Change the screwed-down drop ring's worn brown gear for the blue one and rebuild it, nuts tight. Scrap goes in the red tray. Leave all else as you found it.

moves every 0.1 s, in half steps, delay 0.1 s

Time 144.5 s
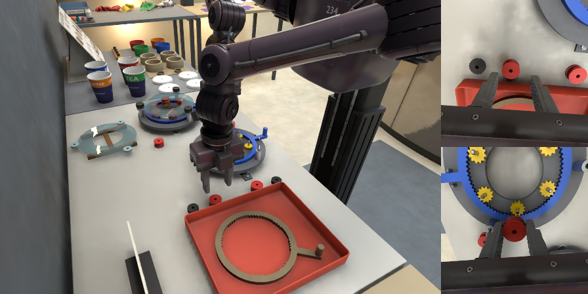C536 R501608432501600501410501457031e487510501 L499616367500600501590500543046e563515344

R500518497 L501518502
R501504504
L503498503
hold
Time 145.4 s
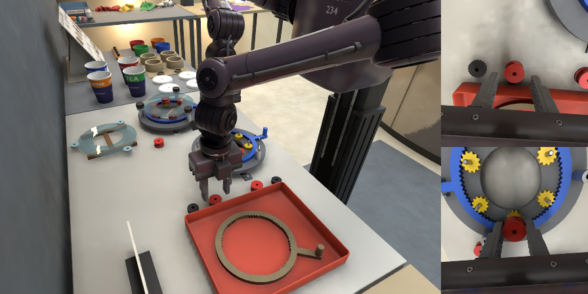C536 R501611431500600500410500457031e487513497 L498620367500600500590500543046e562518343

hold
R501498502
hold
R501500502 L501508502
R503506500 L501524502
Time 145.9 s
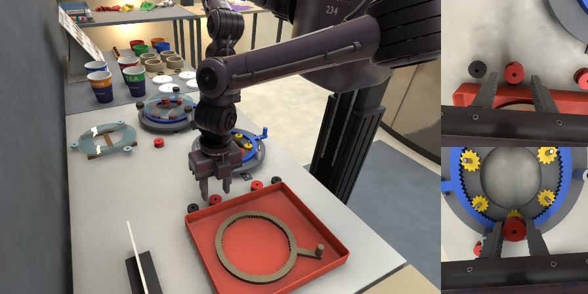C536 R501612431500600500410500457031e487513497 L498620367500600500590500543046e561518344

R503512500 L501532502
R501514502 L501532502e485516507
R501510502 L503522500e488508507
hold
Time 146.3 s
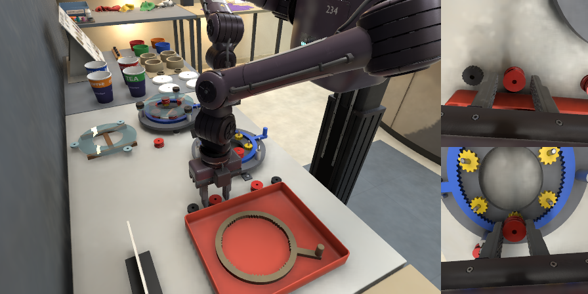C536 R501614431500600500410500457031e486514497 L498627367500600500590500543046e560521344

L501500502
L501498502
hold
R501506502
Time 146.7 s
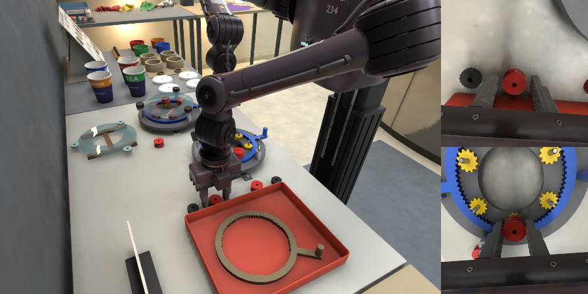C536 R501614431500600500410500457031e486514497 L498628367500600500590500543046e559521344

R501518502
R501518502501500502515 L501498502500500500470
R501508502
hold
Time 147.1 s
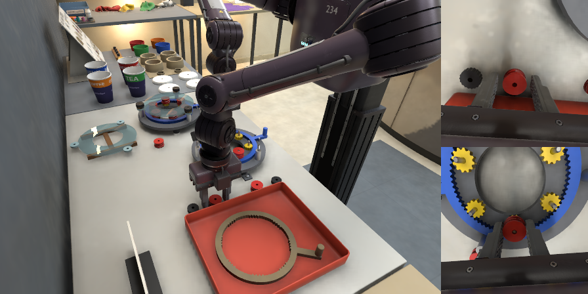C536 R501618431500600501410500457031e486516495 L498628367500600500590500543046e559521344

hold
hold
hold
hold
